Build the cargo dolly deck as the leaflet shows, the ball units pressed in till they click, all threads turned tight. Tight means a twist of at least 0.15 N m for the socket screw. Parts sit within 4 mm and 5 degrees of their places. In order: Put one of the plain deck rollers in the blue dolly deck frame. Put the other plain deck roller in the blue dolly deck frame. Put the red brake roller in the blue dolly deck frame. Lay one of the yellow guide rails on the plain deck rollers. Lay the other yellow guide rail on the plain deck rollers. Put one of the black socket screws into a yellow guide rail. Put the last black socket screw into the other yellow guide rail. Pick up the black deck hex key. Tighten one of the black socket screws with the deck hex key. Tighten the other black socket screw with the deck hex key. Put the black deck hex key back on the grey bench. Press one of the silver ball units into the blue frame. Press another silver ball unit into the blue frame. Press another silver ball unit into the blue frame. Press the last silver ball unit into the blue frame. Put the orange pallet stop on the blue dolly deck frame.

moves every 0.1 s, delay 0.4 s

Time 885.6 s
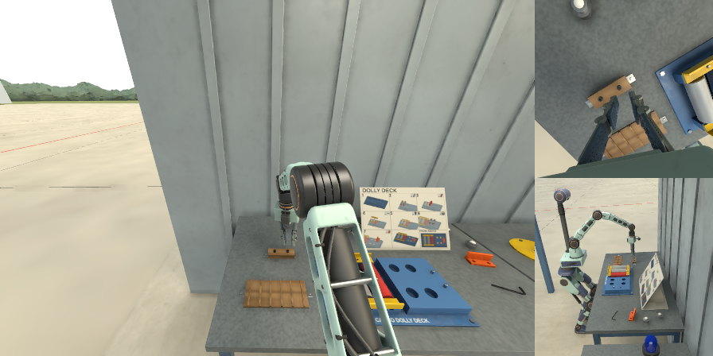C523 R521642403507600500598493480026e524535323

hold
hold
R500511501
R500521501
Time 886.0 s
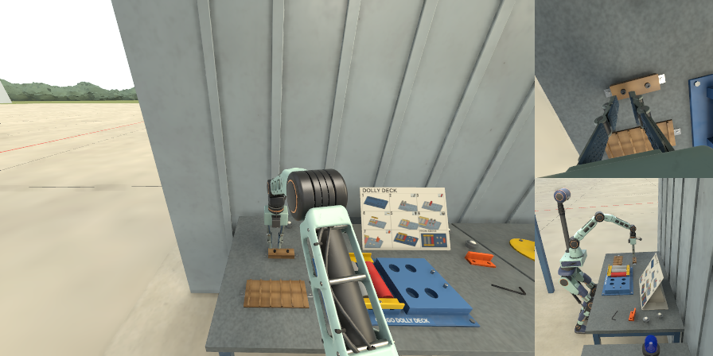C523 R509647405500600500600500501026e524540326

R500520501
R501512500
R501506500
hold
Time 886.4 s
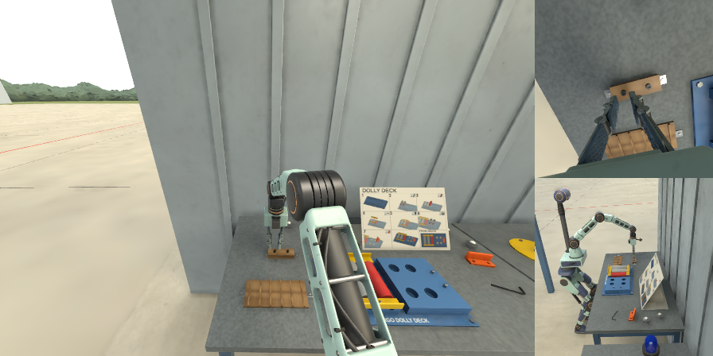C523 R509650406500600500600500501026e523541327

hold
R500499500500500500474
hold
hold
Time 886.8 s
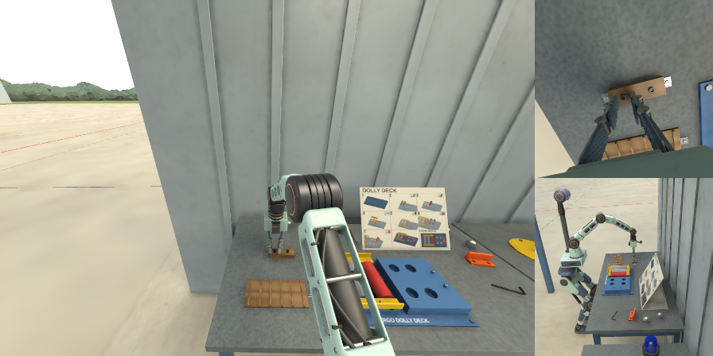C523 R509655406500600500600500500026e523543329

hold
hold
hold
hold
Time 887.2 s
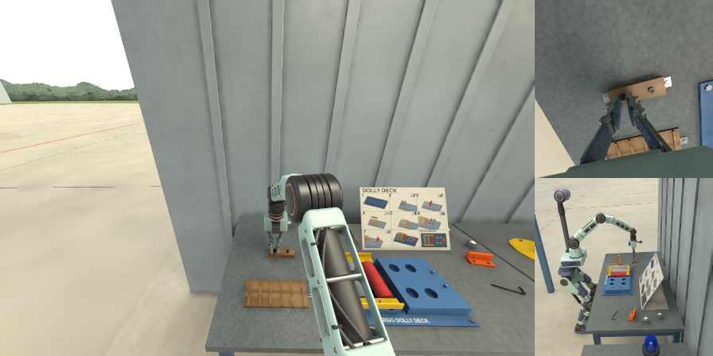C523 R509655406500600500600500500011e523543329

hold
R500494500
R500487500
R500481500
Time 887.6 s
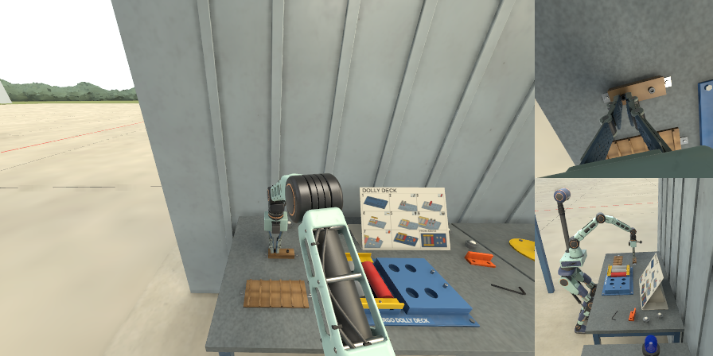C523 R509655406500600500600500500010e523543329

R501478500
R506469499
R514460497
R527461494
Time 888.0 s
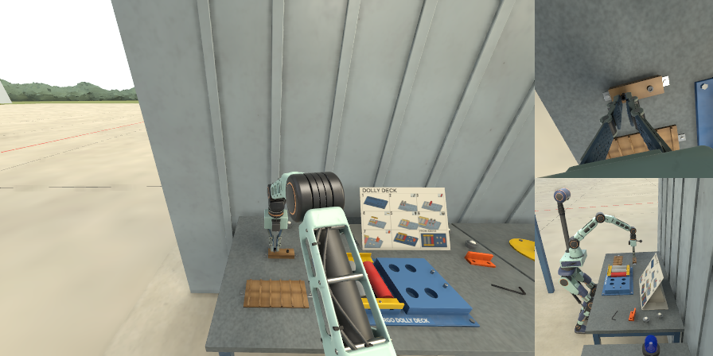C523 R509651406500600500600500500010e523542328

R538469492
R545482492
R550489491
R551494490
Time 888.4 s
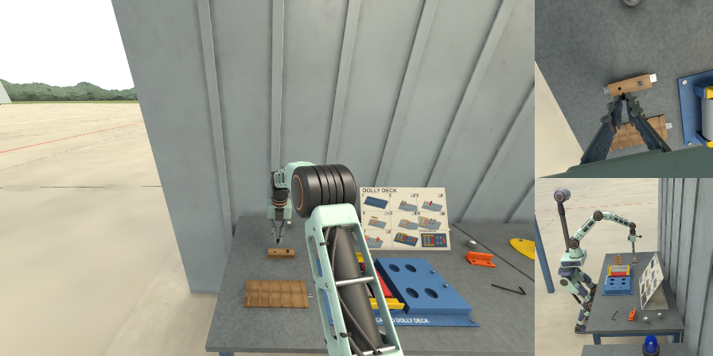C523 R514637405500600500600500500010e526537324

R552496490
R551499490
R551500490
R551501490
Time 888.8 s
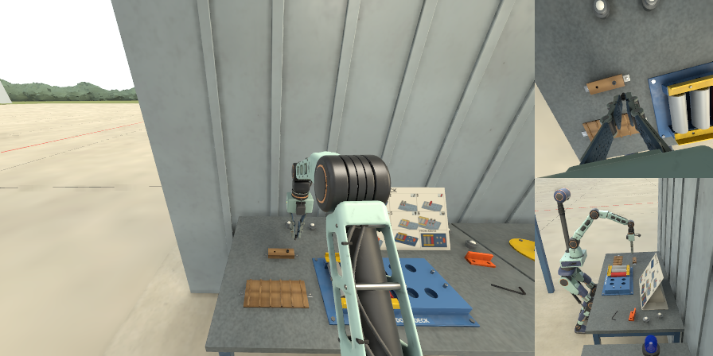C523 R534629401500600500600500500010e534530318

R552502490
R552504490501500499500
R551506491
R550512491
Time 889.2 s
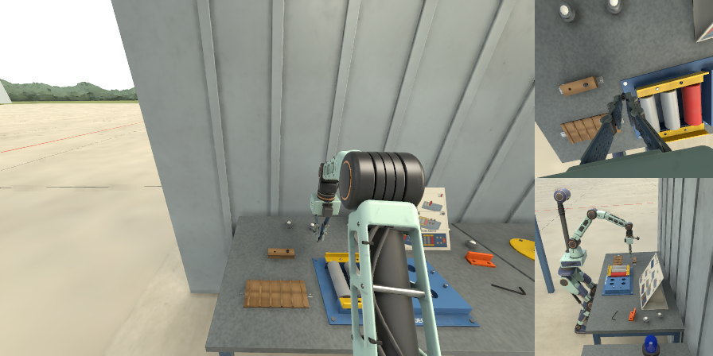C523 R557628397500600500600500500010e543528315

R546518492
R537524493
R527524495
R515516497
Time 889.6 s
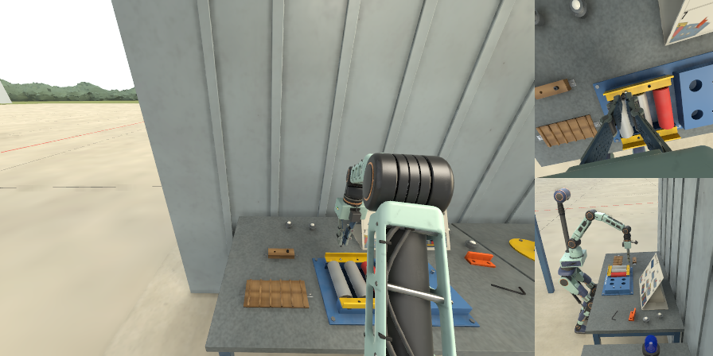C523 R580631393500600501600500500010e552529314

hold
hold
hold
R500502500499500500500
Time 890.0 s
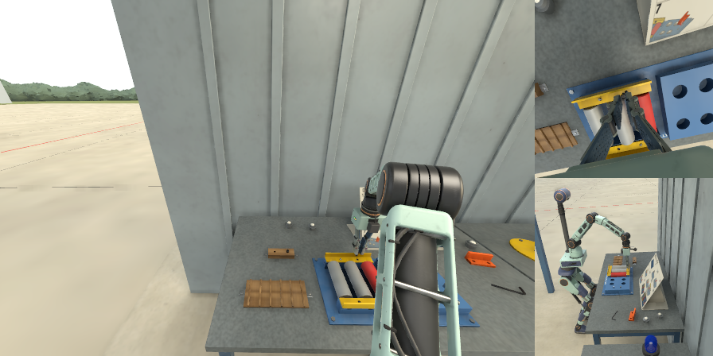C523 R595641390500600500600500501010e560533317

R501504499
R501505499499500500500
R500505499
R500506500
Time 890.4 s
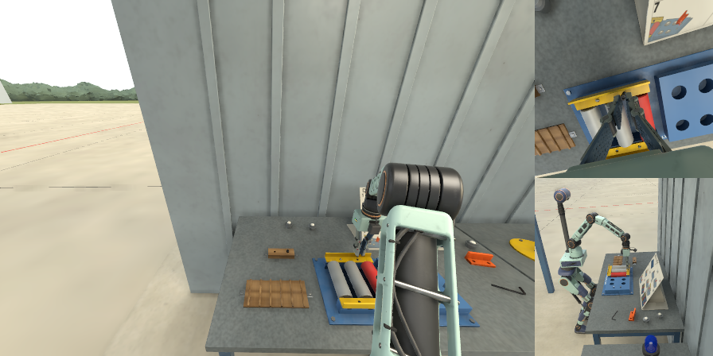C523 R595641390500600500600500501010e561534317

R500506500
R500505500
R500504500
R500506500
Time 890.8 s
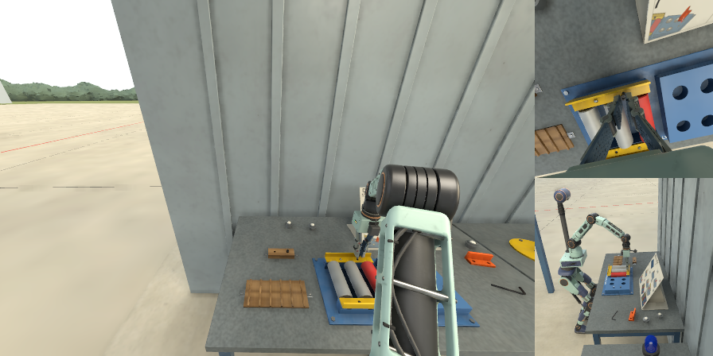C523 R595643390500600499600500501010e561535318

R500508500
hold
hold
R500503501499500500510
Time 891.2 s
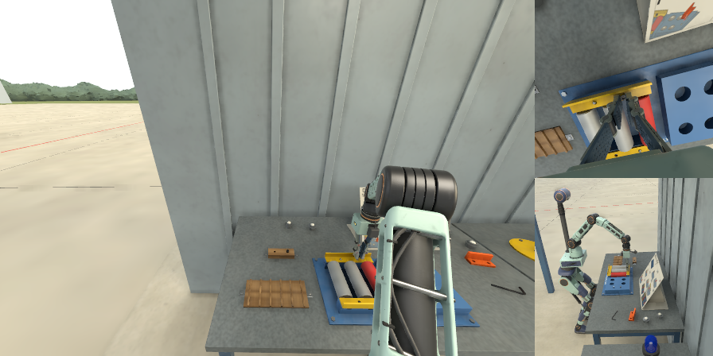C523 R596645390500600499600500501010e561536319

R500503500500500500509
R500503500
hold
R500500500499500500507
